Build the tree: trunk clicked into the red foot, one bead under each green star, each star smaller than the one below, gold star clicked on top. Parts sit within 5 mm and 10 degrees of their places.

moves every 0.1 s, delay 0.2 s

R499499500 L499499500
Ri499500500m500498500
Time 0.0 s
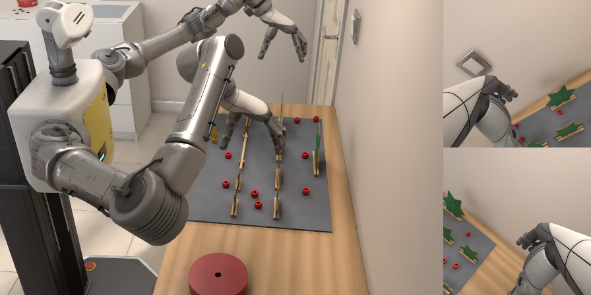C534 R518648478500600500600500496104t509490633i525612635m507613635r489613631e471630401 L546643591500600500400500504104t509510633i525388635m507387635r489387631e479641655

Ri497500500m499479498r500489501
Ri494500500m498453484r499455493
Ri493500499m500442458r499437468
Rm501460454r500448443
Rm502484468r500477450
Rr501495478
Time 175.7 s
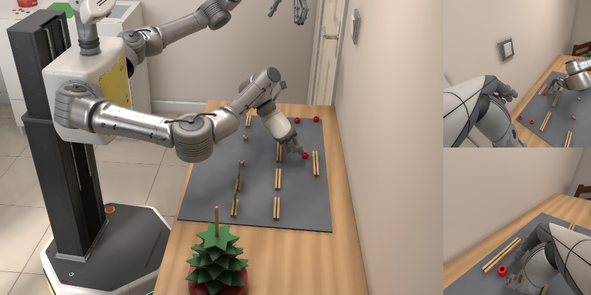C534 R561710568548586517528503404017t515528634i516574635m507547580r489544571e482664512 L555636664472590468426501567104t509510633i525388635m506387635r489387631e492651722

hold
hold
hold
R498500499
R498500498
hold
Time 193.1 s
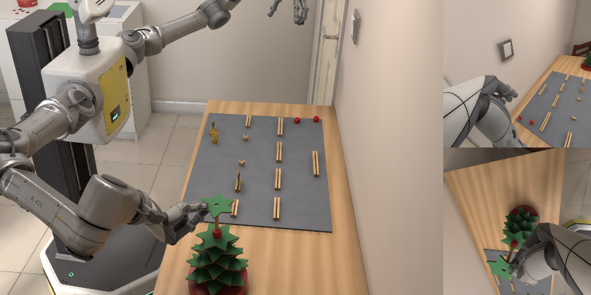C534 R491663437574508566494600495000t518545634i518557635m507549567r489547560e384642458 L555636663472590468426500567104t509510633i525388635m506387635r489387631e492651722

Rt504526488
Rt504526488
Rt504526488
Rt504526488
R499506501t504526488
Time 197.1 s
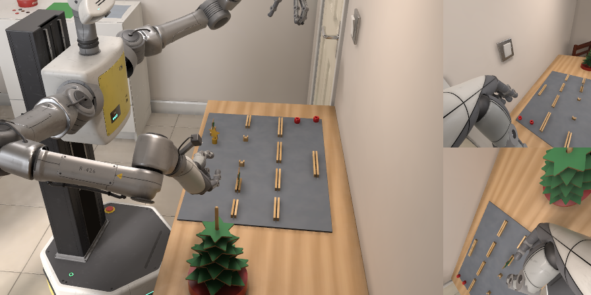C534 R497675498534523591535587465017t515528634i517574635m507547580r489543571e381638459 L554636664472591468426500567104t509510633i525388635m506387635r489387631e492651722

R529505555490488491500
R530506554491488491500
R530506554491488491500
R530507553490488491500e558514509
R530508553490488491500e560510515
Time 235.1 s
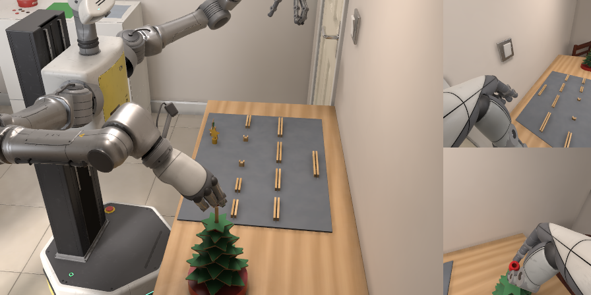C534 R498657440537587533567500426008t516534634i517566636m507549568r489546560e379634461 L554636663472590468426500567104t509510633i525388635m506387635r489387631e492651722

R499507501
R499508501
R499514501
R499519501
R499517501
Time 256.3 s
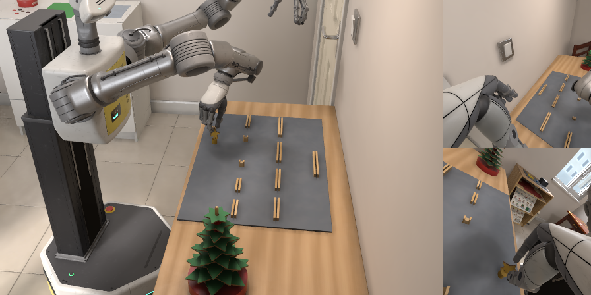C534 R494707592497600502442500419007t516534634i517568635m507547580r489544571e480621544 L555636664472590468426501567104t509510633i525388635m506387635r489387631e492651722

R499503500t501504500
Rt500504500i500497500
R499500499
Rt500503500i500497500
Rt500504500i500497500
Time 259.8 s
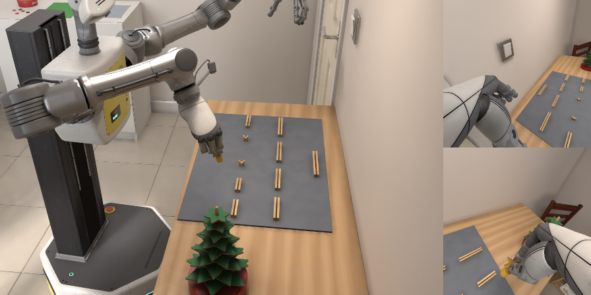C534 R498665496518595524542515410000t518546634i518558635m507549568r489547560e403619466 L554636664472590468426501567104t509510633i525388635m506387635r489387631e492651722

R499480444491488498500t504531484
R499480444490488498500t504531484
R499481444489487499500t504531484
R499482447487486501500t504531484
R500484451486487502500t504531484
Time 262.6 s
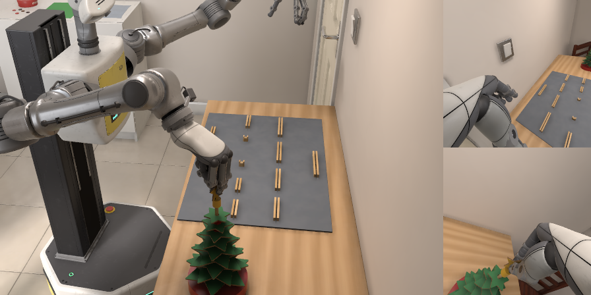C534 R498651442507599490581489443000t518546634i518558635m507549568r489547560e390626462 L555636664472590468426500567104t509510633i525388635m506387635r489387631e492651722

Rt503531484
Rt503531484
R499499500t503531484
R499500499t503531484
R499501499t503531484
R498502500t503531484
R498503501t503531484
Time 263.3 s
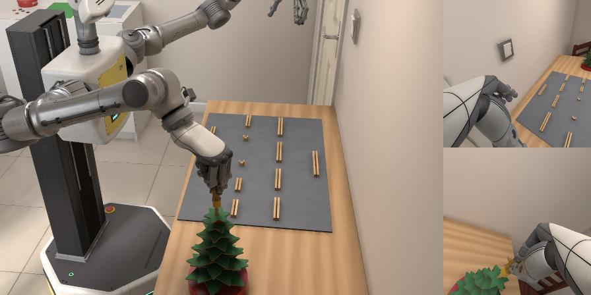C534 R498652441507599490581489443000t518546634i518558635m507549568r489547560e390626462 L554636664472590468426501567104t509510633i525388635m506387635r489387631e492651722

R499503501t503531484
R499503500t503531484
R499503500t503531484
R499503501t503531484
R499502501t503531484
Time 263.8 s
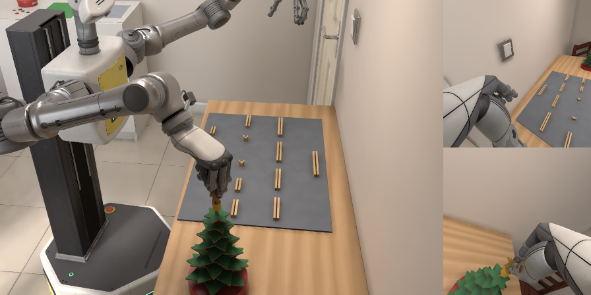C534 R498654441507599490581489443000t518546634i518558635m507549568r489547560e389627462 L555636664472590468426501567104t509510633i525388635m506387635r489387631e492651722

R499502501t503531484
Rt503531484
Rt503531484
Rt503531484i506469482
Rt503531484
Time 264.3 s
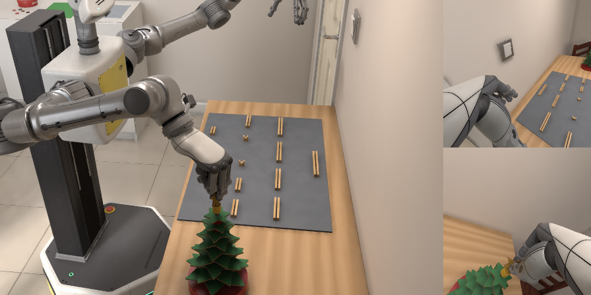C534 R498655441507599490581489443000t518546634i518558635m507549568r489547560e389627462 L554636664472590468426501567104t509510633i525388635m506387635r489387631e492651722

R499500501t503531484
R499503501t503531484i506469482
R498505500t503530484
R499507500t503530484
R499508500501500501500t503530484
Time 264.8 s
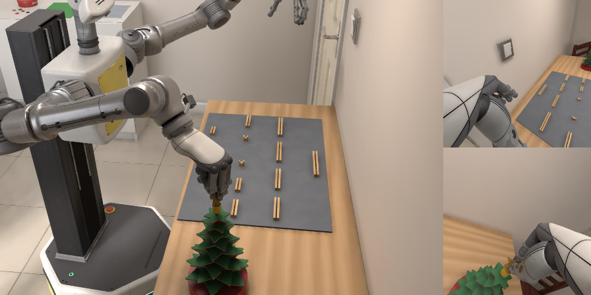C534 R498655441507599490581489443000t518546633i518558635m507549567r489547560e389627462 L554636664472590468426501567104t509510633i525388635m506387635r489387631e492651722

R499508500t503530485
R499509499t503530485
R499510499t503529485
Rt503531484i506469483
Rt503531484
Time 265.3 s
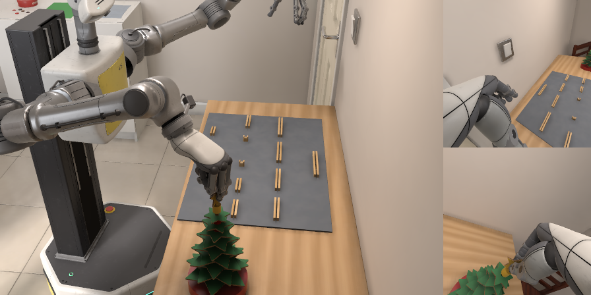C534 R498656441507599491581489443000t518546633i518558635m507549567r489547560e389628462 L554636664472590468426501567104t509510633i525388635m506387635r489387631e492651722

R499510499t503531484
Rt504531484
Rt504531484
Rt504530484
Rt504530484
Rt504530484
Rt504530484
R499500499500500500500t504530484
R499500499500500501500t504530484
R499500500t504531484
R498497501t504531484
R499495501t504531484
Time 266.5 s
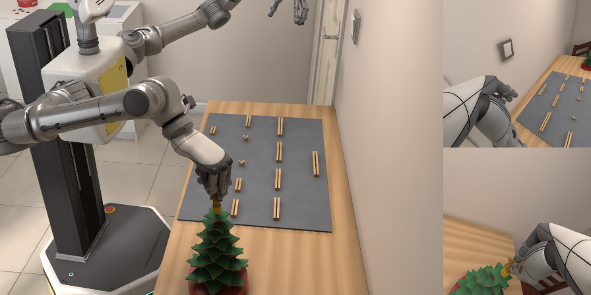C534 R498656441507599491581489443000t518546633i518558635m507549567r489547560e389628462 L555636663472590468426500567104t509510633i525388635m506387635r489387631e492651722

R499495501t504531484
R499494501t504531484
Rt504531483
Rt504531483
Rt504531483
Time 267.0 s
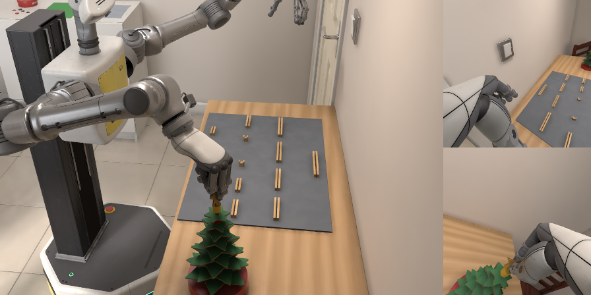C534 R498654441507599491581489443000t518546633i518558635m507549567r489547560e389627462 L555636663472590468426500567104t509510633i525388635m506387635r489387631e492651722

Rt504531484
R499499502t504531484
R498501502t504531484
R498502501t502518492i503482492
R499501501t500502499i500498499
Rt500499500i499500500
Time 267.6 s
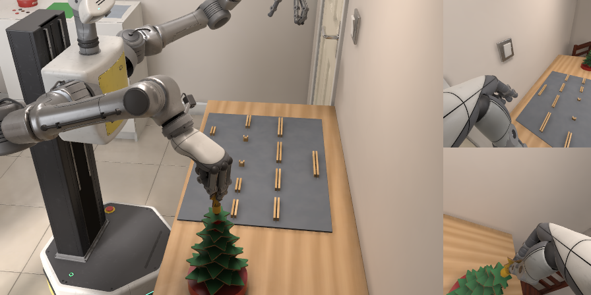C534 R498655441507599491581489443000t518546633i518558635m507549567r489547560e389628462 L555636663472590468426500567104t509510633i525388635m506387635r489387631e492651722

Ri499500500
Rt500500499i500501500
Rt500500499
Rt500496500i500504500
Rt499491501i499507500m500499505r500498505
Rr500497507
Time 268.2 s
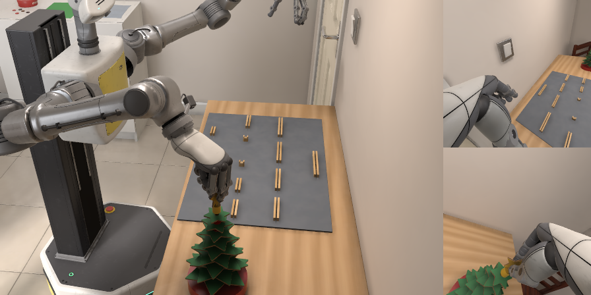C534 R498656441507599491581489443000t517543633i518561635m507549567r489547560e389628462 L555636664472590468426500567104t509510633i525388635m506387635r489387631e492651722

Ri499503500m500499508r500497507
Rm500500505r500499505
Rm500501504r500500504
Ri500499500m500500502r500500503
R499494501t499496500i499503500m500500502
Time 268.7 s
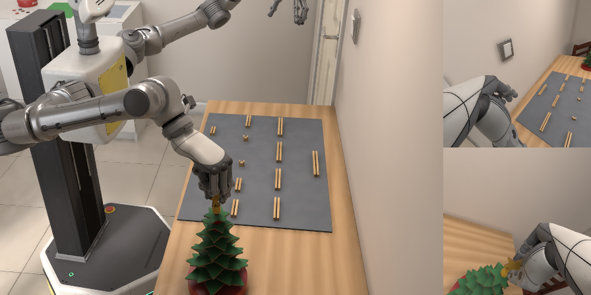C534 R498656441507599491581489443007t516535634i517568635m507547576r489544569e389628462 L554636664472590468426501567104t509510633i525388635m506387635r489387631e492651722

R498485501t499493500i500507500m500500502
R498477504499503498500t498490500i499510500m500500502
R496474508497509494500t498489500i500511500
R493469513496510494500t498490500i499510500m500499501
R488465519498504498500i500506500
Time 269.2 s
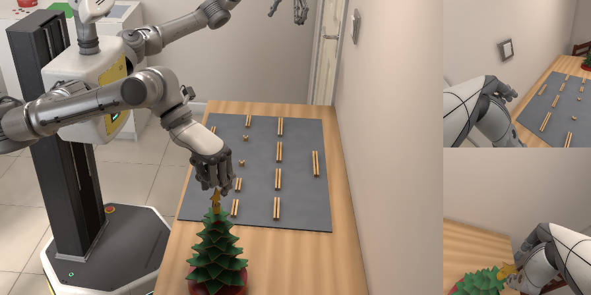C534 R498649442509599490579487440019t515526634i516576635m507547579r489544571e390627462 L555636663472590468426500567104t509510633i525388635m506387635r489387631e492651722

R485464523501498502500
R485468521502493505500
R488474516503492506500
R491480512502495504500
R494487508501498502500
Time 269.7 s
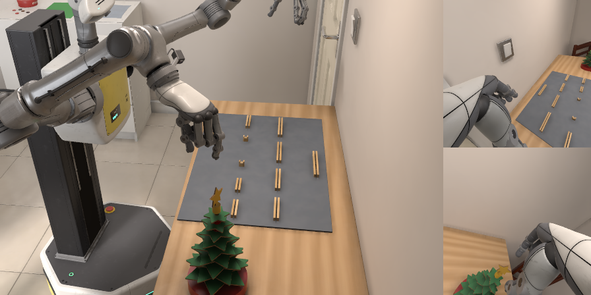C534 R491632451509599489579486440031t513518634i516583635m507547580r489544571e389624463 L554636664472590468426501567104t509510633i525388635m506387635r489387631e492651722

R497493504
hold
hold
hold
hold
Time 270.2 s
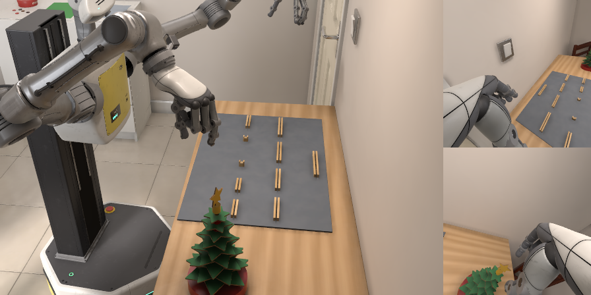C534 R490627454507599491581489442031t513518634i516583635m507547580r489544571e390622464 L555636664472590468426501567104t509510633i525388635m506387635r489387631e492651722

hold
hold
hold
hold
hold
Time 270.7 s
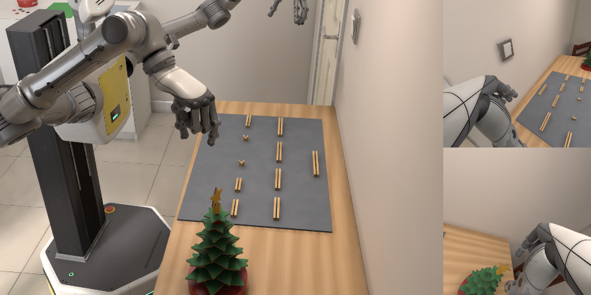C534 R490628454506599491581490442031t513518634i516583635m507547580r489544571e390622464 L555636664472590468426501567104t509510633i525388635m506387635r489387631e492651722

hold
hold
hold
hold
hold
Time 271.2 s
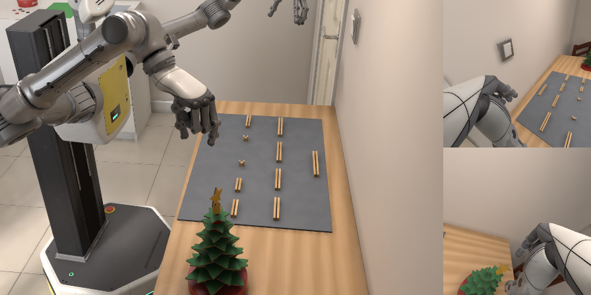C534 R490628454506599491581490442031t513518634i516583635m507547580r489544571e390622464 L555636664472590468426501567104t509510633i525388635m506387635r489387631e492651722

done
